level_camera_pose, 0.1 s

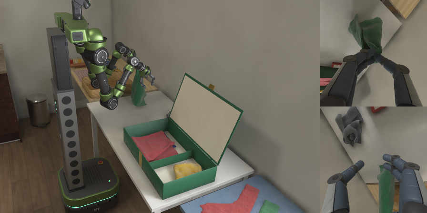R -53 883 2006, 21 97 10, -95 23 -23, 43, tips 0 -31 145, 12 29 147, -12 29 147. L -163 830 2254, 36 93 13, 54 -32 78, 0, tips 0 10 144, 12 -3 147, -12 -3 146. Base. Camera 1185, 2 47 88, 100 -5 0
R487721752521597510405523477043t500500500i500500500m500500500 L459708814536593513554468578000t500500500i500500500m500500500 B500500500

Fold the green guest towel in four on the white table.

R487726745517598509404519480042t500501500m500499500 L461706808540591512548467581000t500472483i500524486m500521487
